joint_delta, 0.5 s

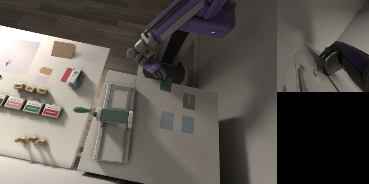R joints 51 54 30 70 -106 -130, 395 -113 4, 32 65 -69, 30 62 73, 26, tips 15 27 122, 23 68 123, 6 68 123, -9 31 78, -18 32 70. Torso joints 663. Camera 809 -244 741, -36 1 -93, -19 98 8

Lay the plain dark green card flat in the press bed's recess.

R472497488518527506495t500505499i500498500m500497499r500499499l501500500
